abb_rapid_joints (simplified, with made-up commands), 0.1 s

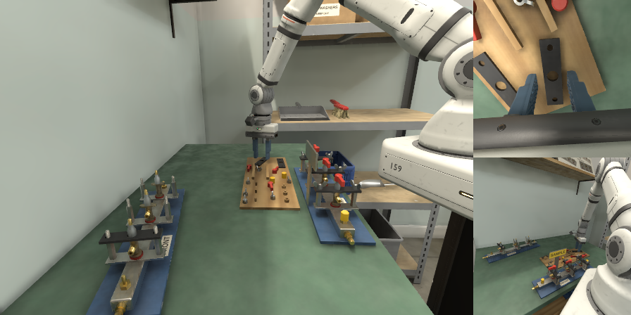R joints 59 48 102 0 30 -107, 336 -464 35, 0 0 -100, 75 -67 -1, 36. Torso joints 601. Base. Camera 643 373 320, -23 -92 -31, -97 25 -3
MoveAbsJ [59.3,48.1,101.9,-0.2,30.3,-107.3], v10, fine, tool0;
g_MoveTo 36.1;
Set_torso [600.6];
Set_base [0.0,0.0,0.0];

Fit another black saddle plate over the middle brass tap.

MoveAbsJ [59.2,49.2,101.7,-0.2,29.3,-107.2], v80, fine, tool0;
Set_base [0.1,0.0,0.0];
